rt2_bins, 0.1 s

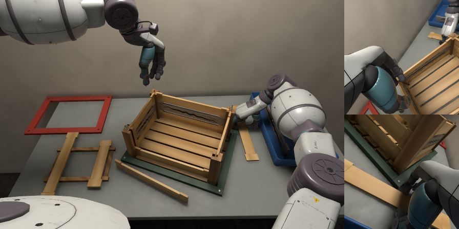R 911 -212 3, -1 0 -100, -35 94 0, 19, tips 24 30 133, 26 85 135, 9 54 86. L 729 122 335, -23 2 -97, -97 12 23, 36, tips 21 -30 153, 30 -86 155, 6 -86 154. Base. Camera 191 -175 764, 65 28 -71, 36 -93 -3

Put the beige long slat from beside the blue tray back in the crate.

0 128 127 134 128 128 128 247 128 129 128 128 128 128 128 128 127 128 128 128 128 128 128 178 128 128 128 128 128 128 128 128 128 128 128 128
